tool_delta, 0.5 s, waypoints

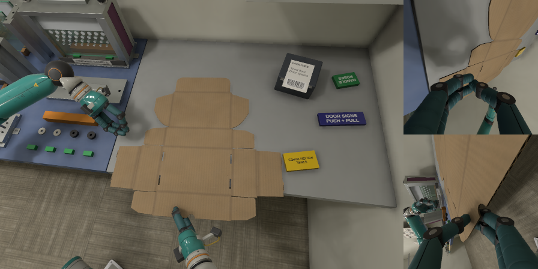R -131 718 88, -43 48 77, 23 88 -42, 0, tips 0 -8 144, 12 7 146, -12 6 146. L -303 660 335, 60 66 -45, 77 -63 10, 0, tips 0 5 144, 12 -3 146, -12 -3 146. Base. Camera 1505, -8 90 42, 100 8 0

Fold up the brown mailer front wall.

R509501499500496498500t500520489i500482491m500482490 L500500500t500499500i500500500m500501500 B500500500
